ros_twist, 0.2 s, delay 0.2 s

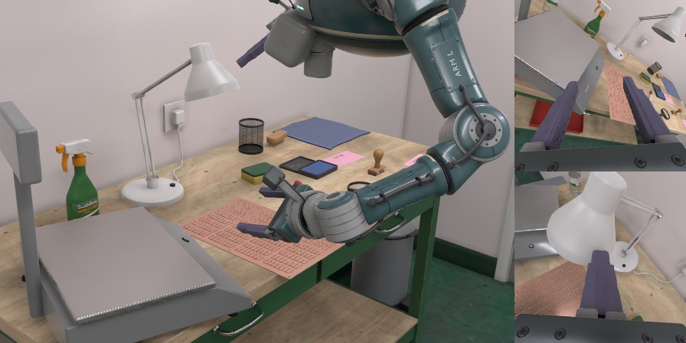R 201 -460 1251, 78 8 -62, 16 -99 6, 0. L 221 179 1157, 43 -84 -34, -54 -54 64, 60. Camera 322 1207 1648, -9 -92 -38, -100 9 3

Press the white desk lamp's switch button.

right_twist: {linear: {x: 0.079, y: -0.122, z: -0.051}, angular: {x: 0.03, y: 0.12, z: -0.31}}
right_gripper: {position: 0.000}
left_twist: {linear: {x: -0.111, y: -0.200, z: -0.031}, angular: {x: -0.49, y: 0.48, z: -0.02}}
left_gripper: {position: 0.060}
